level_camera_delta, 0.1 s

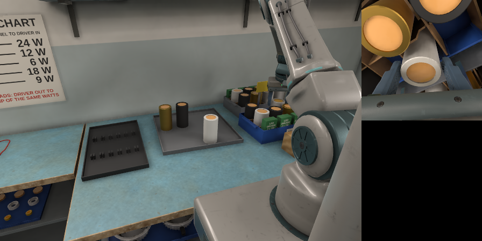R 430 386 909, 6 98 20, -98 1 21, 62. Base. Camera 486, -1 45 89, 100 3 0

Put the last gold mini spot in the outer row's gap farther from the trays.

R499472500 B500500500
